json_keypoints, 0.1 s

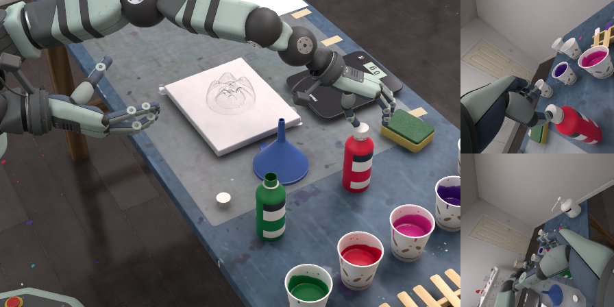R 459 -15 434, 50 85 14, 83 -43 -36, 81, tips 13 -10 103, 18 89 104, 3 90 105, -11 90 102. L 775 299 169, 25 3 -97, -96 -12 -25, 39, tips 13 -15 104, 18 -67 105, 4 -68 105, -10 -68 102. Camera 849 -787 1104, -22 69 -69, 96 27 -3
{"right": {"points": [398.7, -116.8, 417.0, 417.4, 7.0, 452.3, 500.7, -36.1, 415.9], "thumb": [12.5, -10.3, 103.3], "index": [17.8, 89.0, 104.3], "middle": [3.3, 89.6, 105.3], "ring": [-10.6, 89.9, 102.2]}, "left": {"points": [745.0, 295.9, 285.5, 746.6, 295.3, 161.9, 803.6, 302.5, 176.9], "thumb": [12.9, -15.5, 103.9], "index": [17.6, -67.3, 105.3], "middle": [3.5, -67.6, 105.3], "ring": [-10.4, -68.1, 102.2]}}

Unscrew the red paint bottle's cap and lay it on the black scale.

{"right": {"points": [398.9, -116.2, 416.8, 417.7, 7.6, 452.2, 500.9, -35.4, 415.7]}, "left": {"points": [736.1, 294.5, 269.5, 739.4, 294.3, 146.6, 791.4, 300.7, 159.8], "thumb": [12.9, -17.5, 104.9], "index": [17.6, -62.3, 105.3], "middle": [3.5, -62.6, 105.3], "ring": [-10.4, -63.1, 102.2]}}
